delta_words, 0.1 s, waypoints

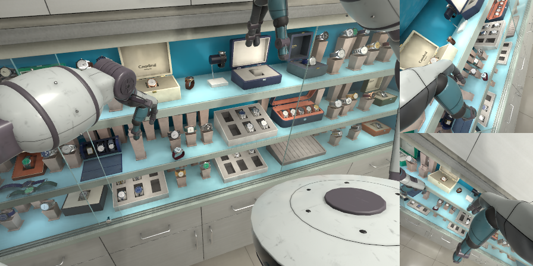R 160 130 558, 0 100 0, -30 0 95, 119, tips 21 -14 152, 30 130 154, 6 130 155. L -213 412 635, -21 98 6, -33 -2 -94, 53, tips 22 -8 153, 21 -108 154, 8 -54 93. Camera 1768, -2 57 82, 100 4 0

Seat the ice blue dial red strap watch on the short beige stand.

R right 1 tipaway 0 L right 19 down 50 away 28 cw 7 tipleft 3 close 1t500499500i500500500m500500500
